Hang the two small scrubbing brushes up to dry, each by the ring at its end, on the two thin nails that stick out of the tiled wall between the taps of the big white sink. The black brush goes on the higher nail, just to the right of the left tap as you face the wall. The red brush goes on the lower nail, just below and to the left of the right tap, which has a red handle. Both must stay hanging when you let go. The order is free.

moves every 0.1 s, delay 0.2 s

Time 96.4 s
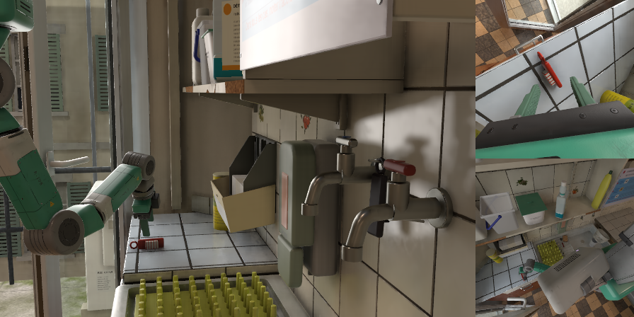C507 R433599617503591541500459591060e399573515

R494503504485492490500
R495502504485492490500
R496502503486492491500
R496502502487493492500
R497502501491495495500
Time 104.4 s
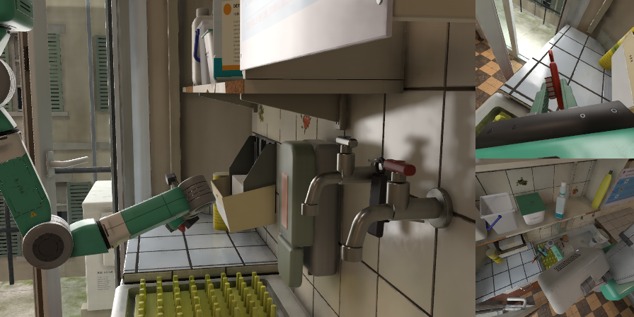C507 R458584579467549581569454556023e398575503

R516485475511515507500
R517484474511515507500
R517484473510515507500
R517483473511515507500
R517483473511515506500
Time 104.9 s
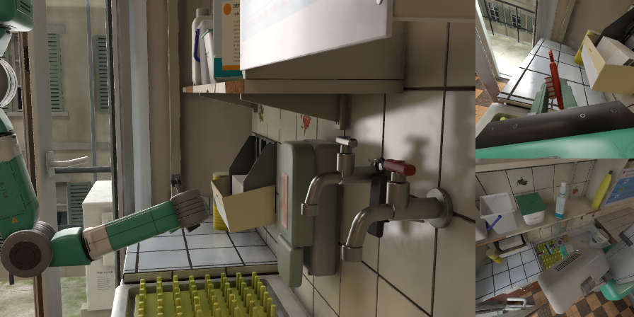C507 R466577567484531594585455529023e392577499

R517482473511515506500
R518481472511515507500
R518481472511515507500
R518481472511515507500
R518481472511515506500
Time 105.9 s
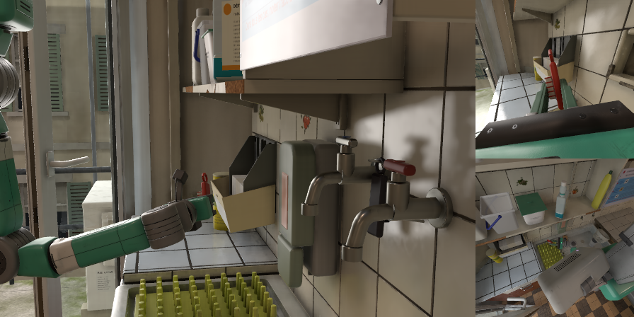C507 R485557537534495594592479465023e381578494

R517481470511516506500
R518480469511515506500
R518481470510515507500
R517481470510515507500
R515483472510514506500
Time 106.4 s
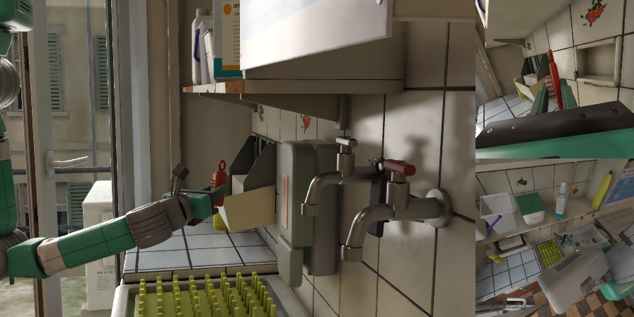C507 R493548523556485581582496443023e378579493

R513486476508512504500
R509490483506509503500
R505493490504505502500
R503497495
R502499498500501500500
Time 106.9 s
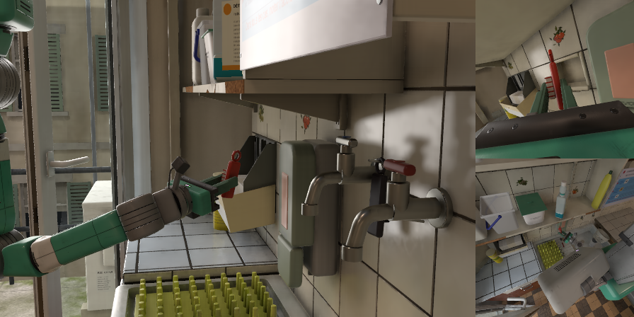C507 R499541511573481566568513428023e376579493

R500500500
hold
hold
B498500500
B490500500
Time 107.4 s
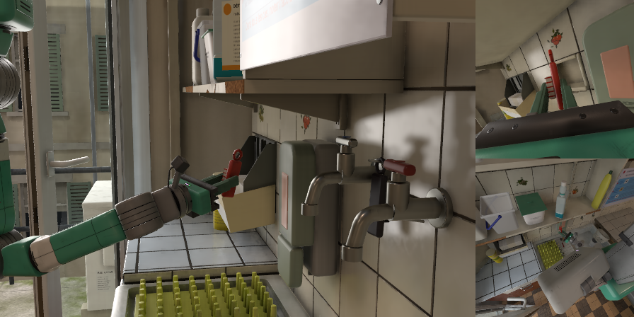C507 R499541510574481565567513427023e376579493

B480500500
B468500500
B458500500
B450500500
B443500500
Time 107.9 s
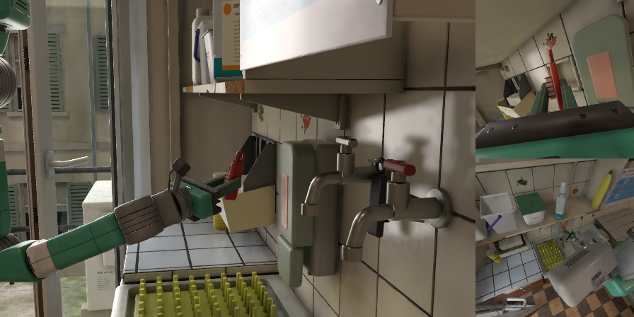C507 R502541499574481565567513427023e378579480

B437500500
B433500500
B431500500
B431500500
B432500500
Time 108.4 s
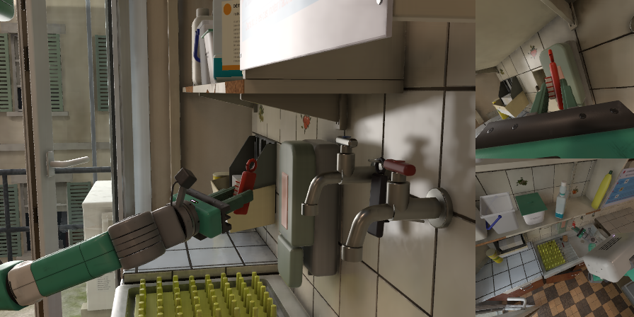C507 R507541469574481565567513427023e383579455

B436500500
B441500500
B448500500
B455500500
B465500500
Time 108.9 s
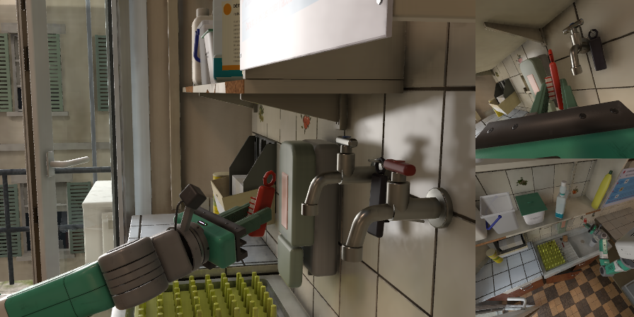C507 R512541436574481565567512427023e389579421

B475500500
B486500500
hold
hold
hold
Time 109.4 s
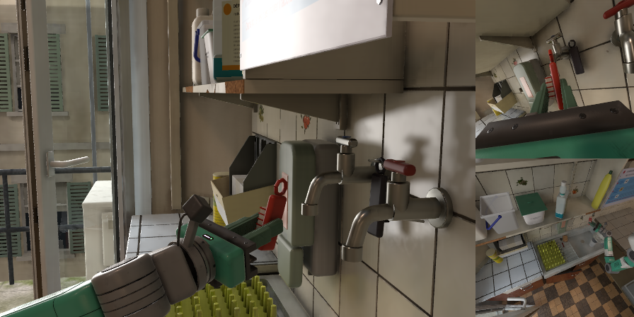C507 R515541422574481565567512427023e392579404

hold
hold
hold
R506503497501498499500
R513507494501496499500
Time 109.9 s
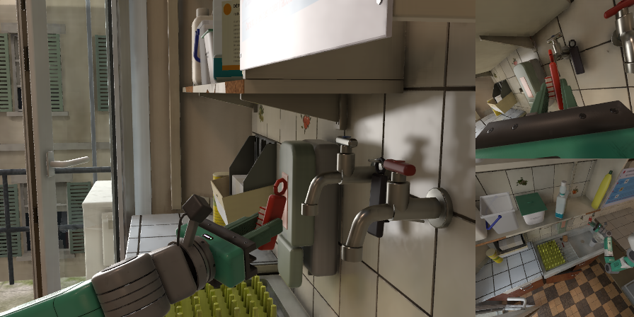C507 R515541422574481565567513427023e392579404

R525512488502492497500
R533516484502489496500
R537515482503488496500
R536512484502489496500
R534509487502490496500
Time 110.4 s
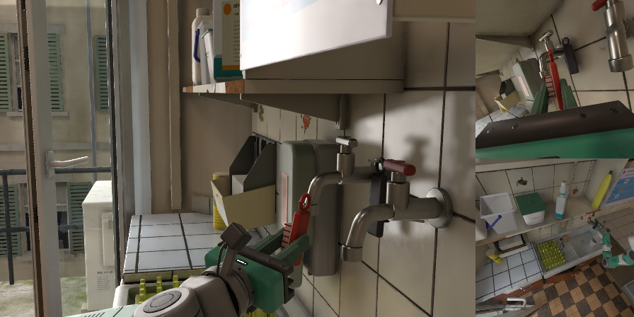C507 R525546417564475573577511437023e405577404

R534506488502491497500
R533502490501493498500
R532499492500495498500
R528497495500497499500
R524498497
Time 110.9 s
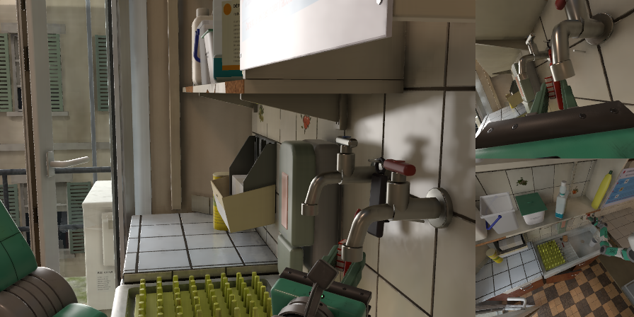C507 R544549410549468581587508451023e437565400

R520500500
R518502502
R517503502
R516503502
R512504502
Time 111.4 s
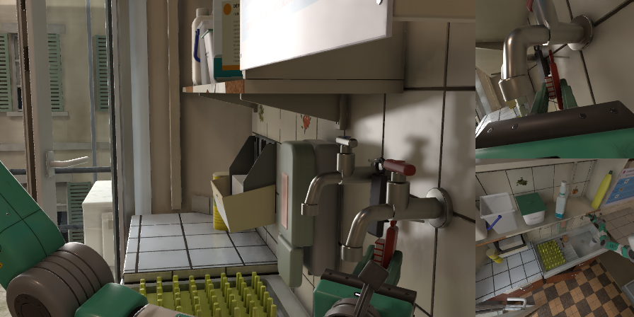C507 R554549410548468582587508452023e447558397

R506505502
R502504501
R501501500
R501500500500499500500
R500500500
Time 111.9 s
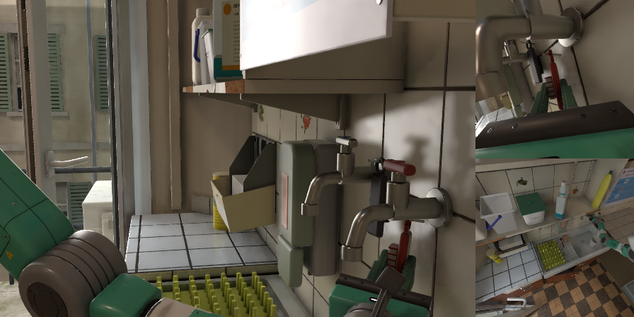C507 R558551411548468582587508452023e451553396

hold
hold
R500500500500500500510
hold
hold
hold
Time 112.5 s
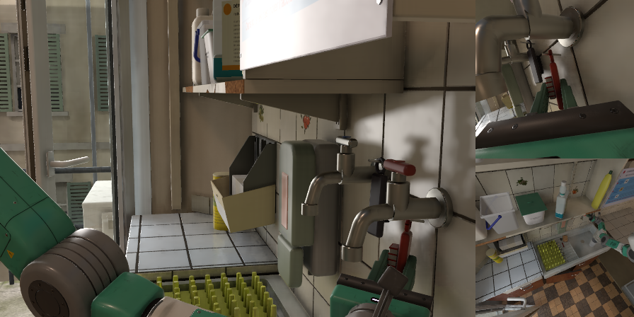C507 R558551411547468582588508453023e452552395

R498501497
R495503491
R492504485
R489505482500501500500
R483505483498503501500
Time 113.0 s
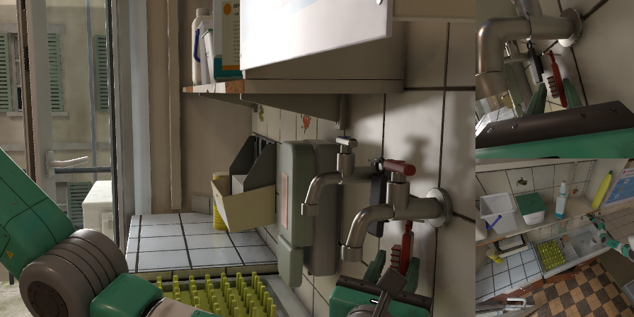C507 R557552408547468582588508452033e451553394

R474504484495507503500
R462503488493510505527e447541511
R451502495493511506500
R448501500493511506500
R451499504494509505500
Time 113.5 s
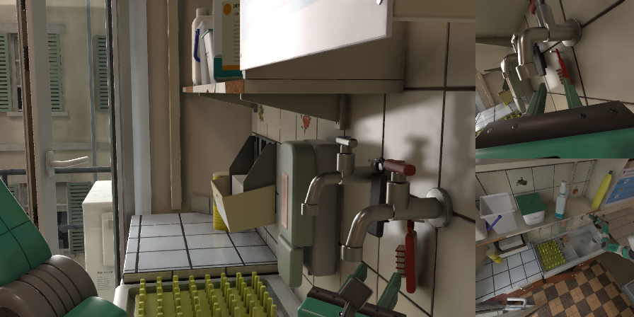C507 R544553401557477579582508443052e431568398

R462498504495507503500
R475499503497505501500
R486499501
hold
R499500500500500500500
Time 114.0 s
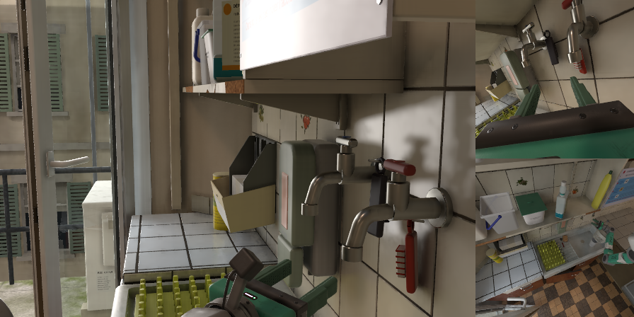C507 R525553402569488571572508431060e409576402

hold
hold
hold
hold
hold
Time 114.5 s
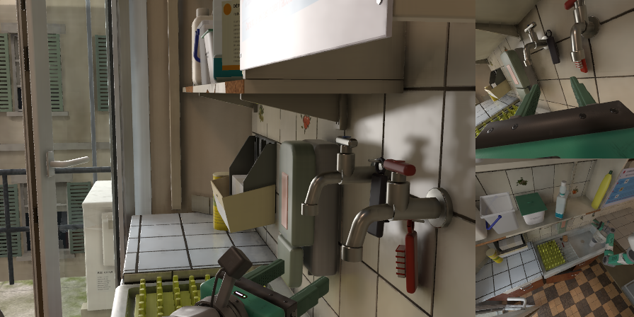C507 R524553402569488571572508431060e409576402

hold
hold
hold
hold
hold
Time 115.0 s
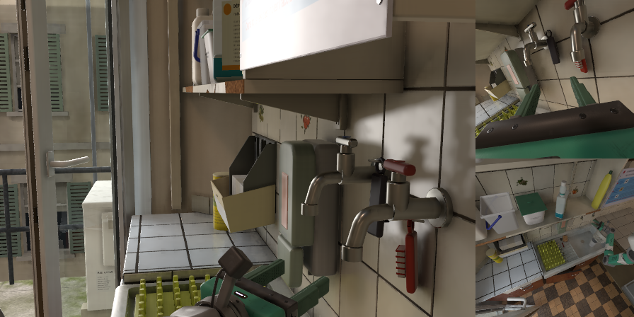C507 R524553402569488571572508431060e409576402

hold
hold
hold
hold
hold
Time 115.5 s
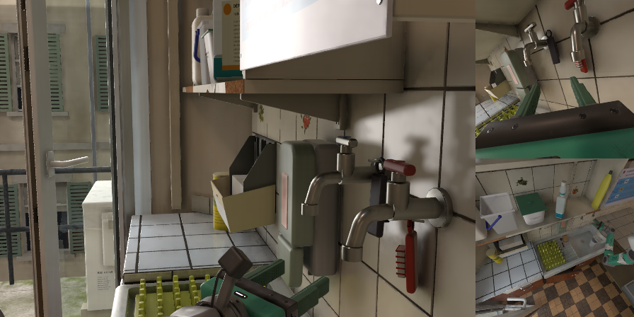C507 R524553402569488571572508431060e409576402

done
